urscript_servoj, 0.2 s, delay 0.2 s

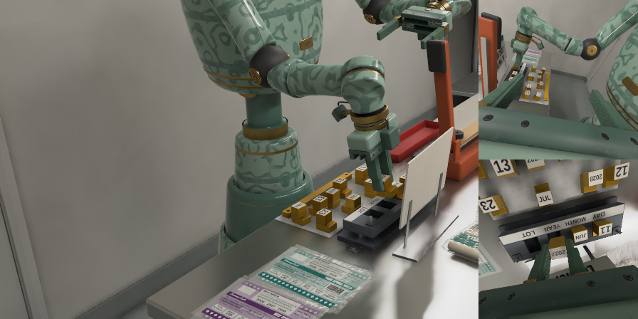R joints 26 -7 22 80 34 -117 25, 484 -284 90, 13 13 -98, 7 99 14, 25. L joints 22 29 -27 100 134 -92 140, 370 62 287, -20 -95 -25, -98 19 7, 110. Torso joints 471. Base. Camera 973 -1316 617, -59 72 -38, 79 60 -8
servoj([0.4551, -0.1174, 0.3851, 1.3958, 0.5976, -2.0499, 0.4346]) # right
rq_move(196) # right
servoj([0.3893, 0.5122, -0.4710, 1.7453, 2.3469, -1.6126, 2.4402]) # left
rq_move(0) # left
set_torso([0.471])
set_base([0.000, 0.000, 0.0000])

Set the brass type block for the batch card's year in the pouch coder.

servoj([0.4452, -0.1028, 0.3699, 1.3610, 0.5856, -1.9904, 0.4234]) # right
rq_move(255) # right
